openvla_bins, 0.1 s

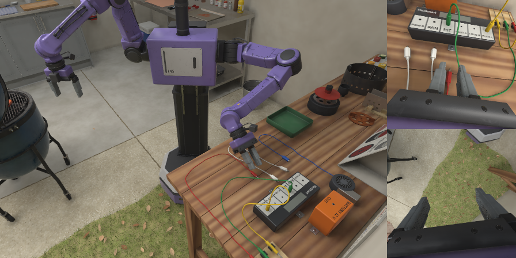R -548 -157 1044, 3 76 65, 99 5 -11, 94. L 244 141 944, 46 88 -10, -83 39 -39, 25. Base. Camera 1644, -3 -76 -65

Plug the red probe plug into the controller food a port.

128 128 128 128 128 128 255 128 132 132 128 128 128 68 128 128 128
